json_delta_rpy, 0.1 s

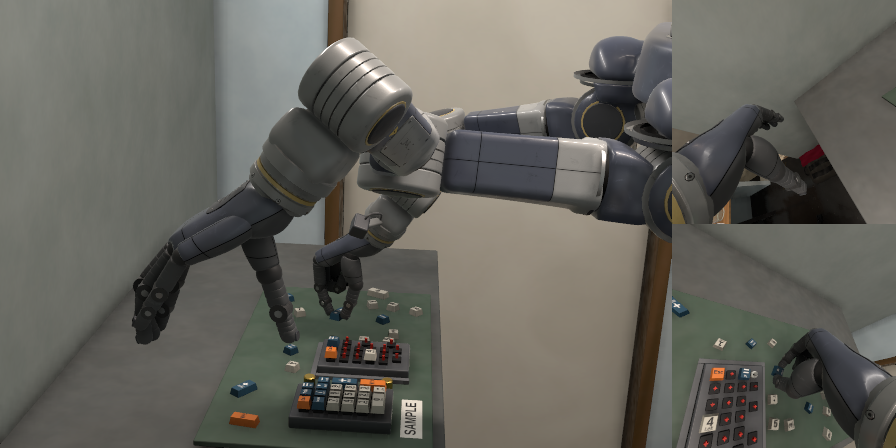R 486 -89 70, 0 1 -100, 90 -43 0, 4, tips 15 32 125, 16 60 126, 6 44 72, -9 41 64, -21 39 58. L 523 481 287, 0 0 -100, -100 0 0, 96, tips 15 12 123, 21 -106 124, 4 -106 125, -13 -107 122, -28 -104 102. Base. Camera 344 1189 607, 11 -95 -30, -99 -12 2

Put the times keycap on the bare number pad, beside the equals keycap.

{"right": {"position": {"x": -2.6, "y": 7.2, "z": -0.2}, "rotation": {"roll": 0.0, "pitch": -0.1, "yaw": -8.9}, "grip": 0.02}}
